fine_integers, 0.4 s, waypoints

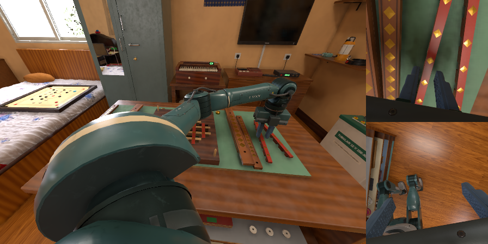R 350 -329 1141, 0 0 -100, 0 -100 0, 110. L 566 358 843, 0 -1 -100, 80 -60 0, 25. Base. Head 66 35. Camera 66 81 1228, 34 75 -57, 91 -41 0
35024,-32887,114143,-31414,5,-3,11000,56625,35812,84298,28045,14041,-50,2513,0,0,0,11489,6075

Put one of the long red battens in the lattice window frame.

35005,-32891,114217,-31414,5,-5,11000,56625,35812,82698,28022,14126,-41,2513,-49,26,1,11487,6074
